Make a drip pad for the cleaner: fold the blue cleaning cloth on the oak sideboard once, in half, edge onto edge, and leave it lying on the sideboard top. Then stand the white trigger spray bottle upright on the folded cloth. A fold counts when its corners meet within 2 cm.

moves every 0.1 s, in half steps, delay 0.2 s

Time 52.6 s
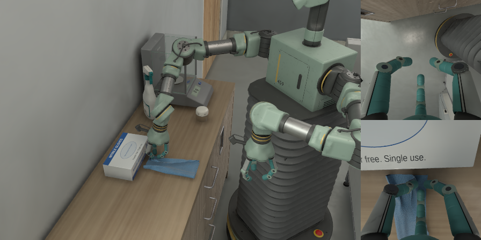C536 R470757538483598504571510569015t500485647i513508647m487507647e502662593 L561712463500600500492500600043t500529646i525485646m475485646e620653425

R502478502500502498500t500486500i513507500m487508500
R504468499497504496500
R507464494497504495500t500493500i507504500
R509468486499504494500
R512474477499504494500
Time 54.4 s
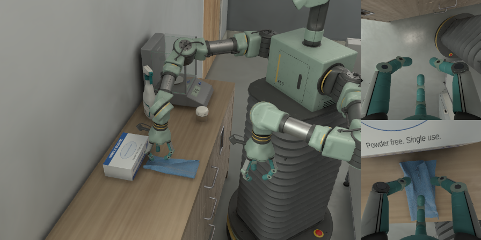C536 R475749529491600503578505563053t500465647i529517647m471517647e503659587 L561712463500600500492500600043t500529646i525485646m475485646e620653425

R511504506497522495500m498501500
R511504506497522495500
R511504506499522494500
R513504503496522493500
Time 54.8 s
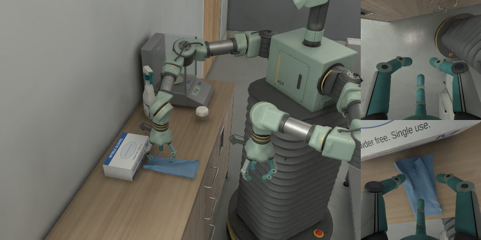C536 R477750529494600502585504553073t500456647i539522647m461522647e503661588 L561712463500600500492500600043t500529646i525485646m475485646e620653425

R511506504497520495500
R509510504497514496500
R507518503
R505520503
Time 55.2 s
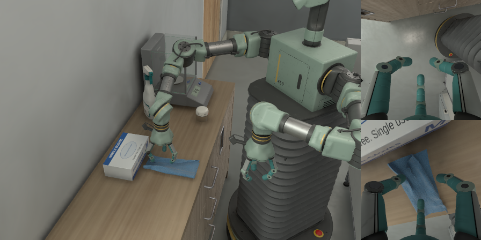C536 R479752530499600500592501540074t500455647i539522647m461522647e503662590 L561712463500600500492500600043t500529646i525485646m475485646e620653425

R502520502
R500516502500500500500
R500514502
hold
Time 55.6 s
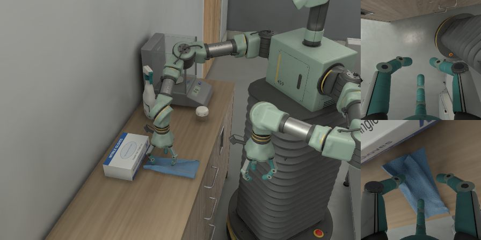C536 R480755530500600500593500537074t500455647i539522647m461523647e503665590 L561712463500600500492500600043t500529646i525485646m475485646e620653425

R502502502
hold
hold
hold
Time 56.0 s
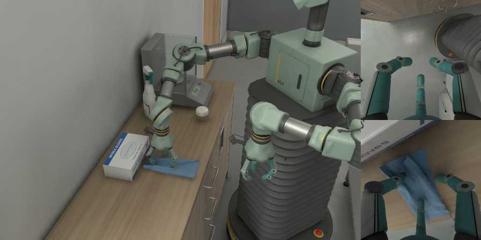C536 R480757530500600500593500537074t500455647i539522647m461523647e503667589 L561712463500600500492500600043t500529646i525485646m475485646e620653425

R502498508
R503498514
R504498520
R504498522
R505496524
R505494525
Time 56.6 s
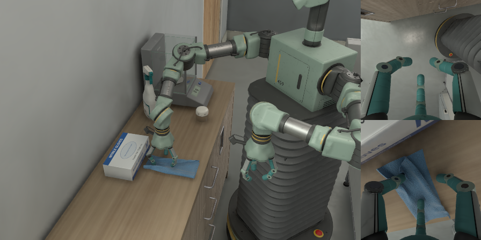C536 R480758531500600500593500537074t500455647i539522647m461523647e503666591 L561712463500600500492500600043t500529646i525485646m475485646e620653425

R505490525
R505488524
hold
hold
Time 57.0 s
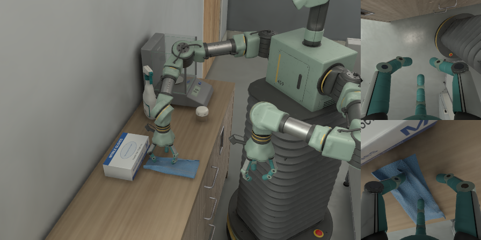C536 R480757535500600500593500537074t500455647i539522647m461523647e502665595 L561712463500600500492500600043t500529646i525485646m475485646e620653425

R503496504
hold
hold
R502494510
R504494520
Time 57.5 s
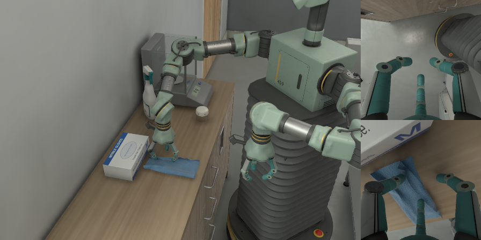C536 R481756537500600500593500537074t500455647i539522647m461523647e502664597 L561712463500600500492500600043t500529646i525485646m475485646e620653425

R504494530
R505498534
R505502536
R507504535
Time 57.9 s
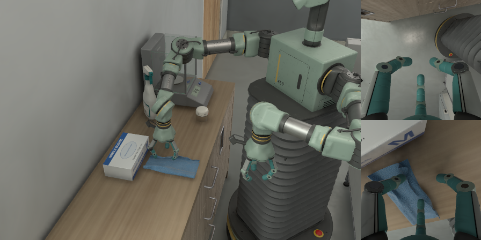C536 R481756540500600500593500537074t500455647i539522647m461522647e501663599 L561712463500600500492500600043t500529646i525485646m475485646e620653425

R507506535
R507504535
R507502535
R509496533
